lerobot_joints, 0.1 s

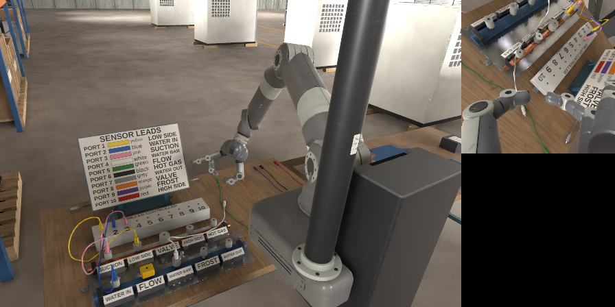R joints 22 61 8 81 10 64 -97, 650 -36 186, -5 53 -84, 75 58 32, 26, tips 0 -26 158, 30 124 158, 0 23 160, -30 124 157. Torso joints 983. Base. Camera -364 541 898, 76 -47 -45, -51 -86 3
{"j1.pos": 22.5, "j2.pos": 60.9, "j3.pos": 8.4, "j4.pos": 81.3, "j5.pos": 10.2, "j6.pos": 64.2, "j7.pos": -96.8, "grip.pos": 17, "thumb_x.pos": 0.0, "thumb_y.pos": -25.5, "thumb_z.pos": 157.8, "index_x.pos": 30.3, "index_y.pos": 123.6, "index_z.pos": 158.1, "middle_x.pos": 0.0, "middle_y.pos": 23.4, "middle_z.pos": 160.2, "ring_x.pos": -30.3, "ring_y.pos": 124.4, "ring_z.pos": 157.3, "t1.pos": 983.1, "forward.pos": 0.0, "left.pos": 0.0, "turn_left.pos": 0.0}

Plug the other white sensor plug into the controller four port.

{"j1.pos": 17.6, "j2.pos": 61.4, "j3.pos": 4.2, "j4.pos": 80.5, "j5.pos": 9.7, "j6.pos": 55.5, "j7.pos": -90.0, "grip.pos": 17, "thumb_x.pos": 0.0, "thumb_y.pos": -25.4, "thumb_z.pos": 157.8, "index_x.pos": 30.3, "index_y.pos": 125.5, "index_z.pos": 156.7, "middle_x.pos": 0.0, "middle_y.pos": 23.9, "middle_z.pos": 159.8, "ring_x.pos": -30.3, "ring_y.pos": 124.7, "ring_z.pos": 157.1, "t1.pos": 982.8, "forward.pos": -0.1, "left.pos": 0.0, "turn_left.pos": 0.0}
